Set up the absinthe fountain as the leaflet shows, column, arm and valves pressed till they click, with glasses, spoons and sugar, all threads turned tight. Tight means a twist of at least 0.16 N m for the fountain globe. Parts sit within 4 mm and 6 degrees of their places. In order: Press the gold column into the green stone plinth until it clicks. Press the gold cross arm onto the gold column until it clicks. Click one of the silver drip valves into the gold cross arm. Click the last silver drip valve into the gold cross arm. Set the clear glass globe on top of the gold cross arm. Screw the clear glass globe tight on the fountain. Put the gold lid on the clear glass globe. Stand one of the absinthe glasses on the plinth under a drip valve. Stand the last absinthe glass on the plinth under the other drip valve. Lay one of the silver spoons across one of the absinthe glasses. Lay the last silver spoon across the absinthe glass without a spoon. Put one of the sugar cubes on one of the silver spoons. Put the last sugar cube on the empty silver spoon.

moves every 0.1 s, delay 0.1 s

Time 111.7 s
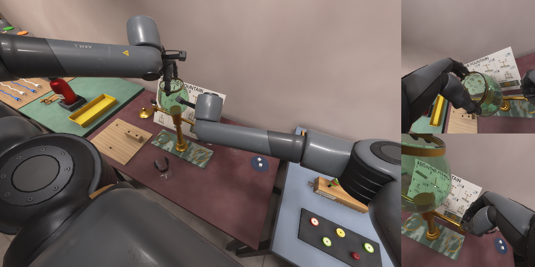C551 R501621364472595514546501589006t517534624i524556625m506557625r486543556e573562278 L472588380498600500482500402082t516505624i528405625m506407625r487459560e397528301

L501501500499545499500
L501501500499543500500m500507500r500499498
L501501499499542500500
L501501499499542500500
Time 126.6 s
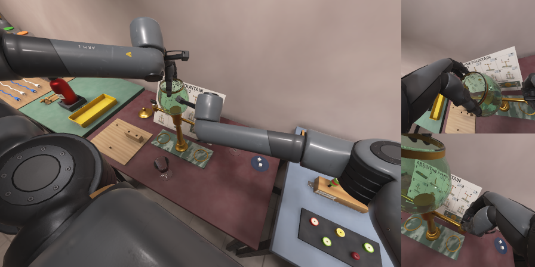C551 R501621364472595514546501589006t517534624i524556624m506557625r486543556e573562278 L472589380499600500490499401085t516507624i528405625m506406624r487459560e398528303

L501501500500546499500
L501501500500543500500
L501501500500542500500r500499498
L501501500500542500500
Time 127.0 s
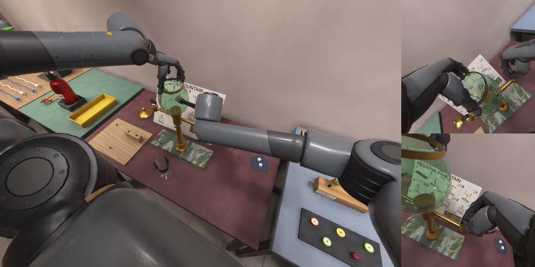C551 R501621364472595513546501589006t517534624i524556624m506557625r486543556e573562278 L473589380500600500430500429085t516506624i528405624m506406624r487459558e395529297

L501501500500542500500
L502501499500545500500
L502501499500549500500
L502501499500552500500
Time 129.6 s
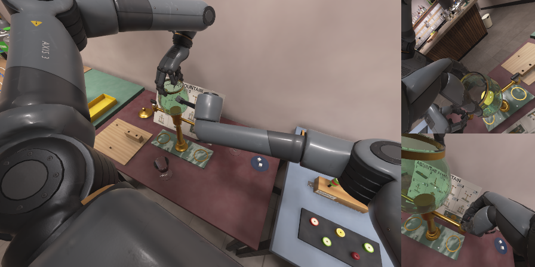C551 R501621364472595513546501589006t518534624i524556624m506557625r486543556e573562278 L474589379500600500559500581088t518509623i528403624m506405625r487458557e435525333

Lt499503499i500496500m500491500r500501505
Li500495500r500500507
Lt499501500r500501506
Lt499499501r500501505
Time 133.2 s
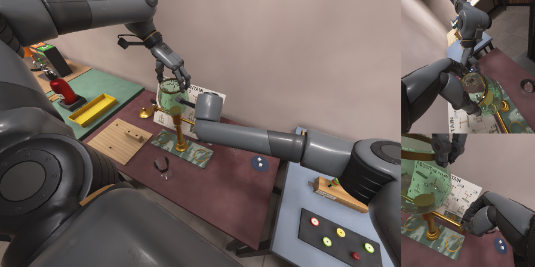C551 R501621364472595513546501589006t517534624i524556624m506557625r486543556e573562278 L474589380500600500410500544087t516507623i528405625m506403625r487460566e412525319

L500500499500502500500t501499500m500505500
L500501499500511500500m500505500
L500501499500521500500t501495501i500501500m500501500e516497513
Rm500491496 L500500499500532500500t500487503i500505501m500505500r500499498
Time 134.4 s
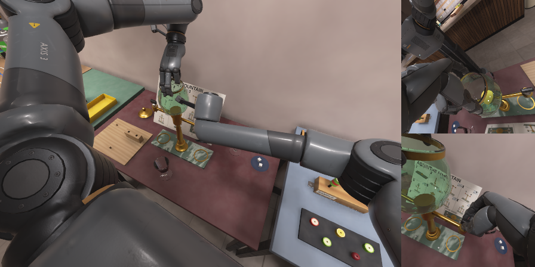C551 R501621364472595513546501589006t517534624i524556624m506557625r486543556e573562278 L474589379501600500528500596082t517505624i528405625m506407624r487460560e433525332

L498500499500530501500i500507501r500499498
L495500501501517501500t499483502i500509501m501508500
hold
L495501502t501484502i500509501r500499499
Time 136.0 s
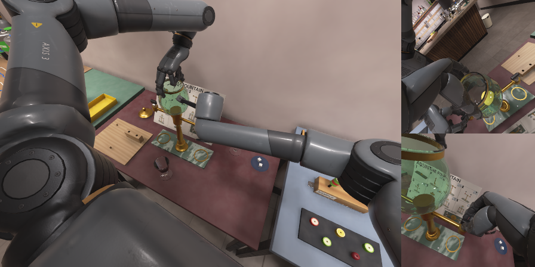C551 R501621365472595513546501589006t517534624i524556624m506557625r486543556e573562278 L474590379501600500559500580096t516512622i529396624m506396625r487460563e434525333

Lt500498501
hold
hold
L501499501
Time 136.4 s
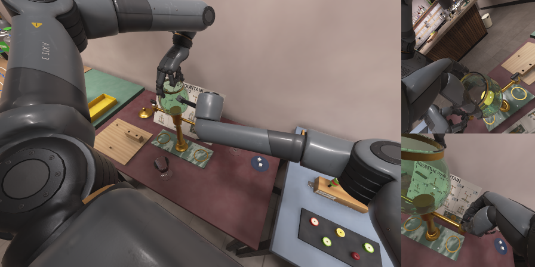C551 R501621365472595513546501589006t517534624i524556624m506557625r486543556e573562278 L474590379501600500559500580096t517511622i529395624m506395624r487460566e434525333

hold
hold
hold
L500493500e501494498
L500486499e501489496
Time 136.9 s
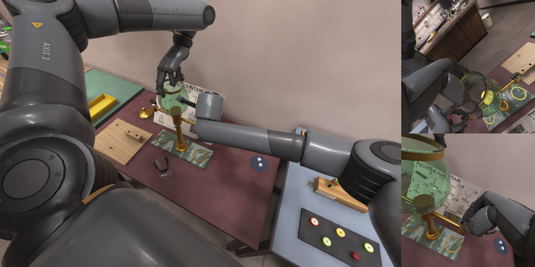C551 R501621365472595513546501589006t517534624i524556624m506557625r486543556e573562278 L474589379501600500559500580096t517511622i529395624m506395624r487460566e434525333

L499485497501499500500e499488495
L494489493501498500500e491492493
L483491484501495498500e475494486
L473492474502492497500
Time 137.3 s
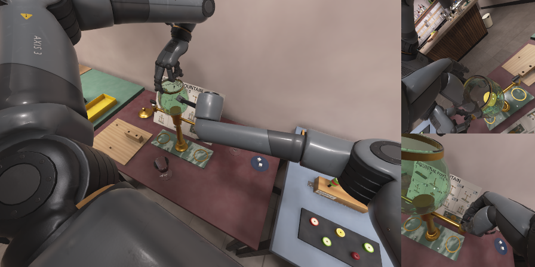C551 R501621365472595513546501589006t517534624i524556624m506557625r486543556e573562278 L473584378501600501558499581096t517511622i529395624m506395624r487460566e433521331

L465492466503491496500
L460492463503490495500
L459493461502489495500
L460495461502489495500
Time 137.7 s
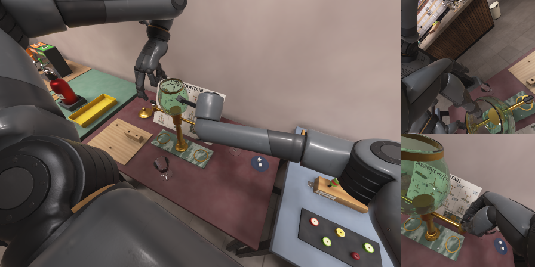C551 R501621365472595513546501589006t517534624i524556624m506557625r486543556e573562278 L459580365506600506547492588096t517511622i529395624m506395624r487460566e413522318

L460497461502490495500
L460497461502491495500e466516445
L464498465501493496500e476508448
L471498470500495497500e486499456
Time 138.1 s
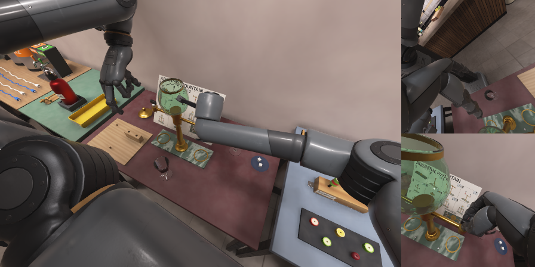C551 R501621365472595513546501589006t517534624i524556624m506557625r486543556e573562278 L442578349513598511533485593096t517511623i529395624m506395624r487460566e394529296

Rt505525490m500490495 L487496481498500501500e496490477
L502494490496503505500e505482499
L512492496495503506500e510480512
L515490498495501505500e511480513
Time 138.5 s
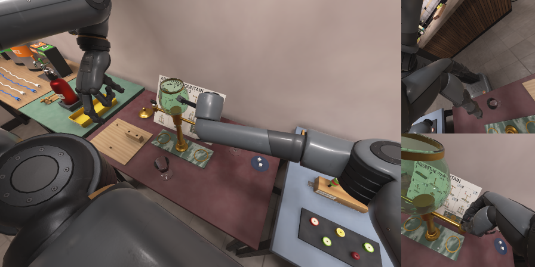C551 R501621365472595514546501589006t517534624i524556624m506557625r486543556e573562278 L435577340512599510531486594096t517511623i529395624m506395624r487460566e392526285

L515489499496500505500e513480514
L514490498496500505500e514480513
L515490498496499505500e515482512
L517491497497497504500e513487511
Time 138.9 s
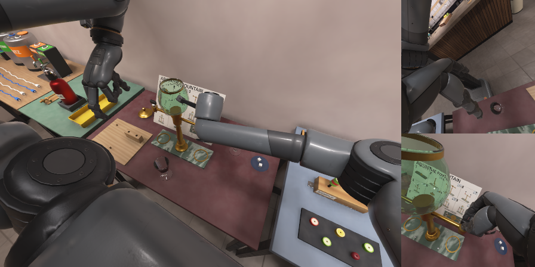C551 R501621365472595513546501589006t517534624i524556624m506557625r486543556e573562278 L441573338505600504533495594096t517511623i529395624m506395624r487460566e397518290

L517492496497494502500e509493509
L511495498
L503498499
hold
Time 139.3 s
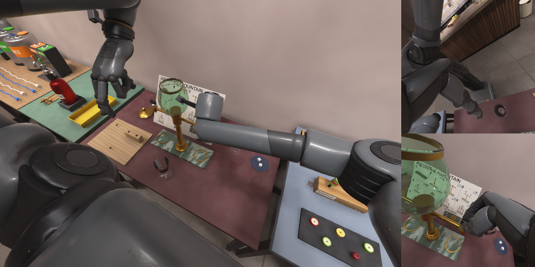C551 R501621365472595513546501589006t517534624i524556624m506557625r486543556e573562278 L447569337501600500527500596096t517511623i529395624m506395624r487460566e401514294

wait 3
Rt502513496i499492497m500495498
Rt500501500i500499500m500499500
Rt500499500i500501500m500501500
Rt500499500i500502500m500502500
Rt500499499i500502499m500502499
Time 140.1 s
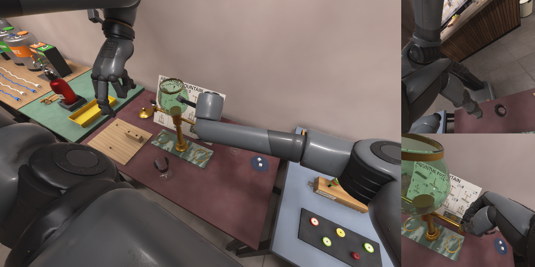C551 R501621365472595514546501589009t517532624i524557625m506558626r486543556e573562278 L447569337501600500527500596096t517511623i529395624m506395624r487460566e401514294

Rt500498500i500503500m500503500
Rt500493500i501509500m500509500r500499504
Rm500508500r500499505
Rt500497499r500499505
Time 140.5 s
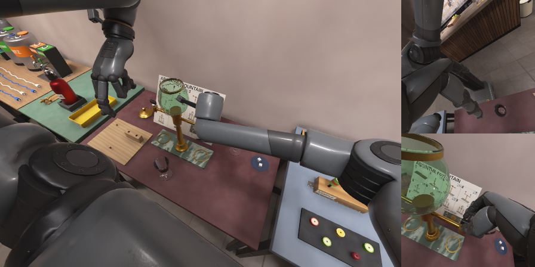C551 R501621365472595514546501589016t517529624i525561625m506562625r486543557e573562278 L447569337501600500527500596096t517511623i529395624m506395624r487460566e401514294

Rr500499505
Rt500501500r500499505
Rr500499504
R502497499
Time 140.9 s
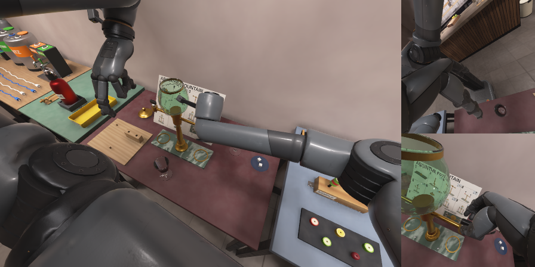C551 R501621365472595514546501589025t517526623i525567625m506567625r487541564e573562278 L447569337501600500527500596096t517511623i529395624m506395624r487460566e401514294

R506493497t500501500
R510491495
R513492494
R518498492501500501500r500500501
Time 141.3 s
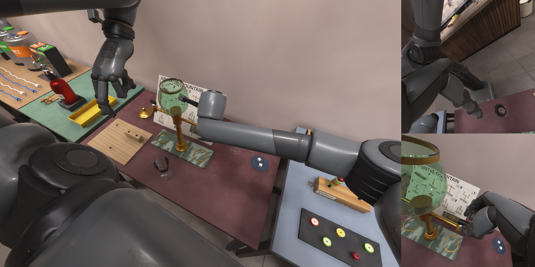C551 R504619364472595514546501589024t517526624i525567625m506567625r487541566e576561277 L447569337501600500527500596096t517511623i529395624m506395624r487460566e401514294

R525507489502500502500e527503487
R528518486501500502500e528505485
R527525483499500500500
R520526483498500499500
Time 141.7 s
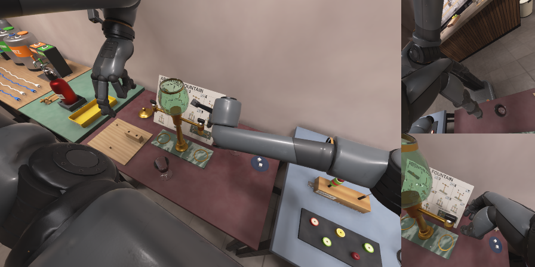C551 R513621359471594515546500589024t517526624i525567625m506567625r487541567e586562272 L447569337501600500527500596096t517511623i529395624m506395624r487460566e401514294

R511519487
R504511493499500499500
R502504497
hold
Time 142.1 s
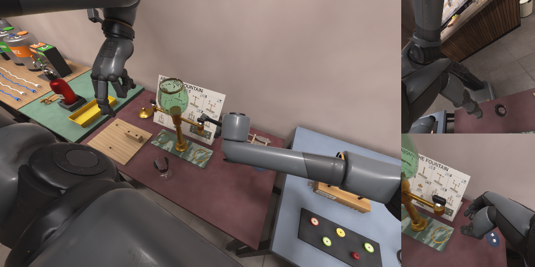C551 R519629354472595514546501589024t517526624i525567625m506567625r487541567e590566268 L447569337501600500527500596096t517511623i529395624m506395624r487460566e401514294

hold
hold
R500500500
hold
R500501501
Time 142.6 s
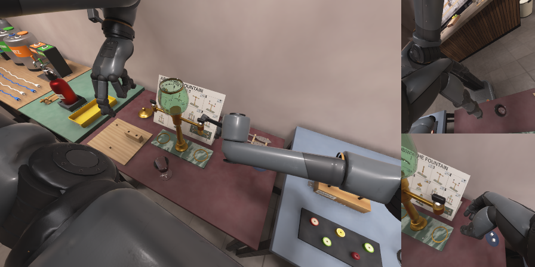C551 R519630354472595513546501589024t517526624i525567625m506567625r487541567e591566268 L447569337501600500527500596096t517511623i529395624m506395624r487460566e401514294

hold
hold
hold
B500500496
B500500483
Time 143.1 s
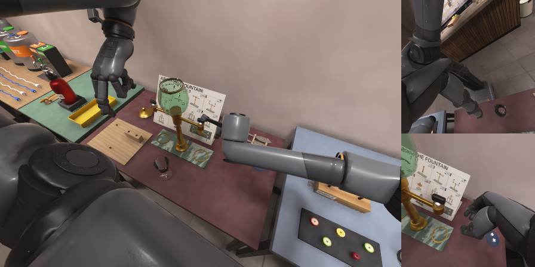C551 R519630354472595513546501589024t517526624i525567625m506567625r487541567e590566268 L447569337501600500527500596096t517511623i529395624m506395624r487460566e401514294

B500500464
L503500500 B500500447
R504500500 L504499500500500501500 B500500437
L504499500 B500500434
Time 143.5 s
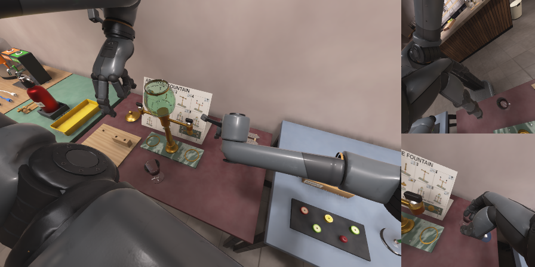C551 R519630354472595513546501589024t517526624i525567625m506567625r487541567e590566271 L447569337501600500527500596096t517511623i529395624m506395624r487460566e400514292

B500500438
B500500447
B500500461
B500500479
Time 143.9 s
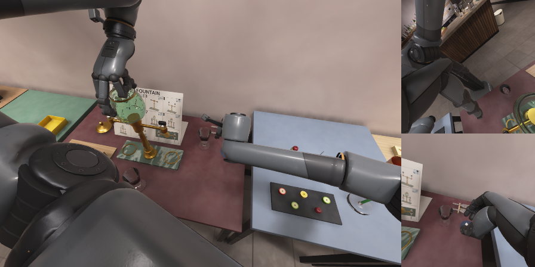C551 R519630354472595513546501589024t517526624i525567625m506567625r487541567e590566270 L447569337500600500527500596096t517511623i529395624m506395624r487460566e399515293

R498500500 L498500500
R497500500 L497500500
hold
hold
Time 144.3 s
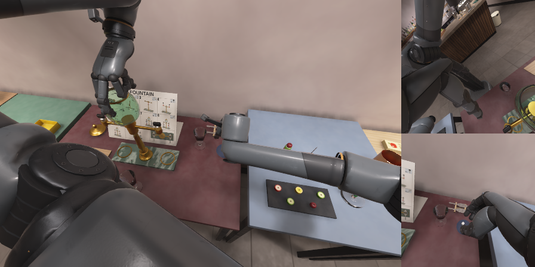C551 R519630354472595513546501589024t517526624i525567625m506567625r487541567e591566268 L447569337501600500527500596096t517511623i529395624m506395624r487460566e401514294

hold
hold
hold
hold
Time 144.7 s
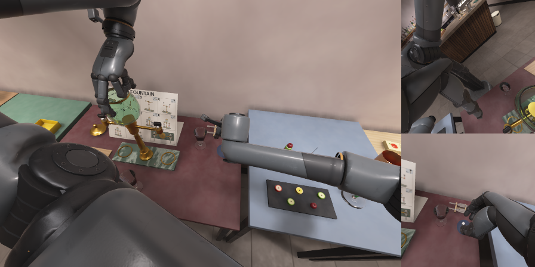C551 R519630354472595513546501589024t517526624i525567625m506567625r487541567e590566268 L447569337501600500527500596096t517511623i529395624m506395624r487460566e401514294

hold
R500494494501501500500
R500486488502503501500
R499475478504508502500
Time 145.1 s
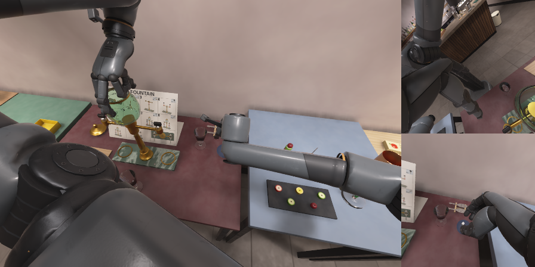C551 R519628352472595515547500588024t517526624i525567625m506567625r487541567e591566268 L447569337501600500527500596096t517511623i529395624m506395624r487460566e401514294

R499466471506512503500
R502459469506512502500e514489492
R505456470503510501500e512485494
R507454474501507501500e513482493
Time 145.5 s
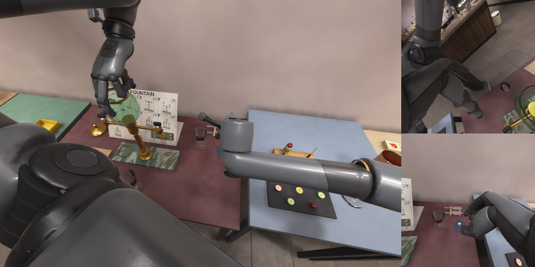C551 R519613341472592527560495580024t517526624i525567625m506567625r487541567e596564265 L447569337501600500527500596096t517511623i529395624m506395624r487460566e401514294

R510453477499504500500e512480493
R514452480498501499500e514477490
R516451483497498499500e516474487
R518451485496496499500
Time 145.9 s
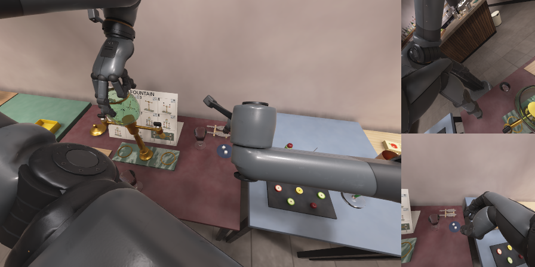C551 R524593332473593527564496577024t517526624i525567625m506567625r487541567e602556261 L447569337501600500527500596096t517511623i529395624m506395624r487460566e401514294

R520451486496494498500
R522451488496492498500
R523452488496491499500
R523454489497491499500e515479475
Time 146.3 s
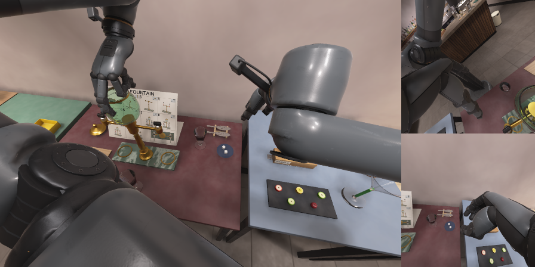C551 R533571326473594519556499583024t517526624i525567625m506567625r487541567e610545253 L447569337501600500527500596096t517511623i529395624m506395624r487460566e401514294

R522458489498491499500e512481476
R517469491499493499500
R511481493499496500500
R505490497
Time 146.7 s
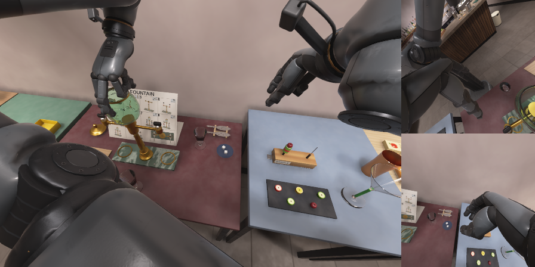C551 R541556321472595514547501588024t517526624i525567625m506567625r487541567e615538243 L447569337501600500527500596096t517511623i529395624m506395624r487460566e401514295

hold
hold
hold
R501500500
L500500501501499500500
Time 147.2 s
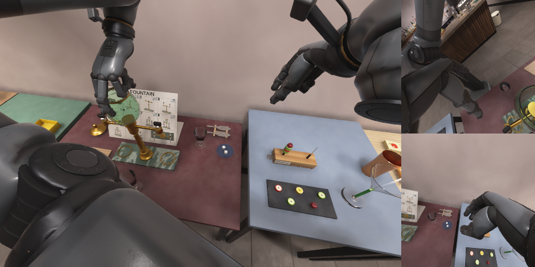C551 R542555321472595513546502589024t517526624i525567625m506567625r487541567e615538241 L447569337501600500527500596096t517511623i529395624m506395624r487460566e401514294

L500501504502497501500
L501502508503494502500
L501502512505490504500
L501503516507487505500
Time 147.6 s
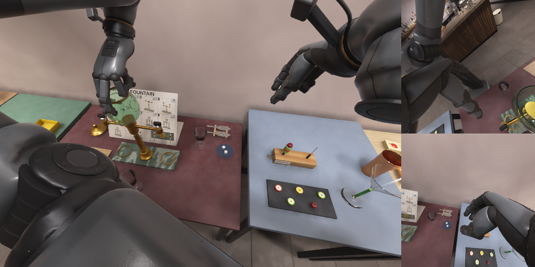C551 R542555321472595513546501589024t517526624i525567625m506567625r487541567e615538241 L447569339499600502523498597096t517511623i529395624m506395624r487460566e401515295

L500504520509483505500
L500505524510480506500e502503508
L500506527511476506500e503504510
L500507530512473506500e502506511
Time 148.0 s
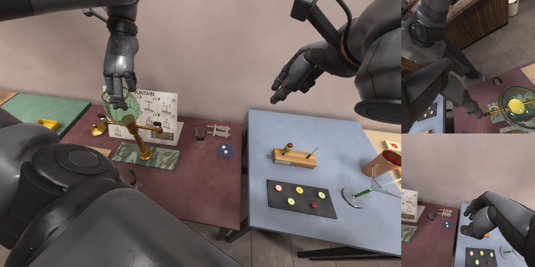C551 R542555321472595513546501589024t517526624i525567625m506567625r487541567e615538241 L447571348489599513499487599096t517511623i529395624m506395624r487460566e401517298

L499508533512469506500e501509511
L498509536512465505500e501510511
L496511538512462505500
L494512539512459504500
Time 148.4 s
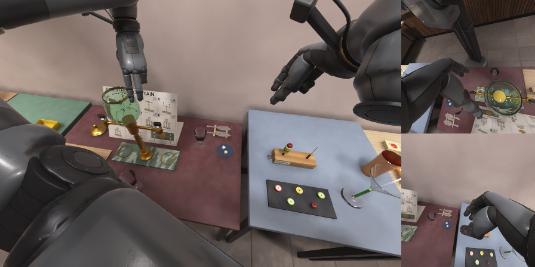C551 R542555321472595513546502589024t517526624i525567625m506567625r487541567e615538241 L446575362473594520458469585096t517511623i529395624m506395624r487460566e402521304

L491513540512456502500
L488514541511453501500
L485516541510451499500e498517506
L480518541510449497500e497518505
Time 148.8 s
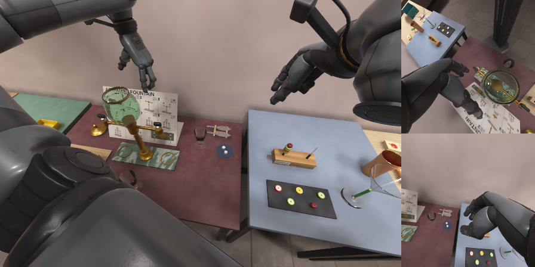C551 R542555321472595513546501589024t517526624i525567625m506567625r487541567e615538241 L442580379457590511418456537096t517511623i529395624m506395624r487460566e402528308

L474520541509447496500e496520504
L469520541508447494500e495521501
R499500500 L463521539508447492500e494519498
L456522536508446491500e493519497
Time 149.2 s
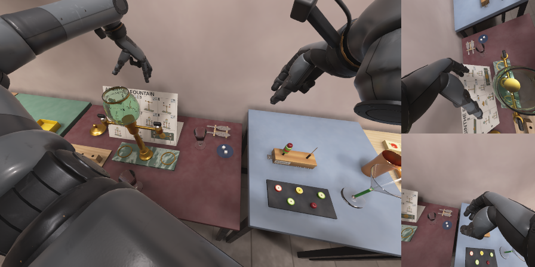C551 R542555321472595513546502589024t517526624i525567625m506567625r487541567e615538241 L431589395463592489416461463096t517511623i529395624m506395624r487460566e400537310

L450522533508447491500e493519495
L444522529508449490500e493520494
L440521524509450490500e492520493
L435520518509452490500e492520491
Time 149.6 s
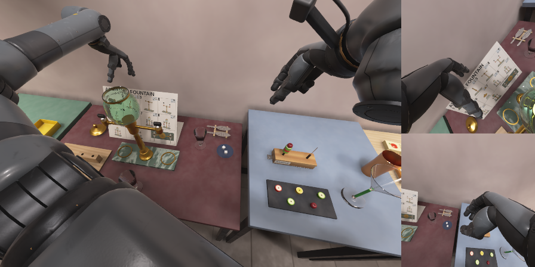C551 R542555321472595513546502589024t517526624i525567625m506567625r487541567e615538241 L411598409490597479464477410096t517511623i529395624m506395624r487460566e398546309

R501500499e499501501 L432519511510455490500e491518489
Re501498499 L430517505510458491500e490517487
L429515499510460492500
L431514493510464493500
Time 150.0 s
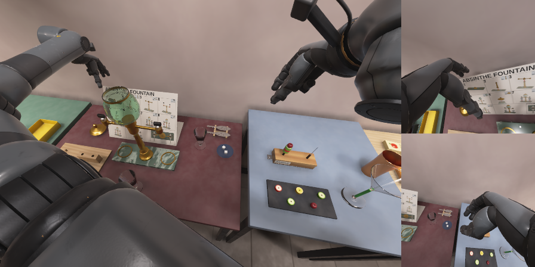C551 R542555321472595513546502589024t517526624i525567625m506567625r487541567e615538241 L383607415516599494528490404096t517511623i529395624m506395624r487460566e394554305

L435511490510467494500
L440509487510471495500
L446506485509475495500
L452505484508479496500
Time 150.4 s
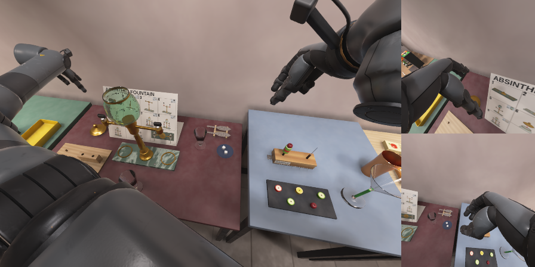C551 R542555321472595513546502589024t517526624i525567625m506567625r487541567e616538241 L355612411523596518570497428096t517511623i529395624m506395624r487460566e391559300

L460503485507482498500
L468502486506486499500
L477501489505490499500
R500500500 L485501492503493499500
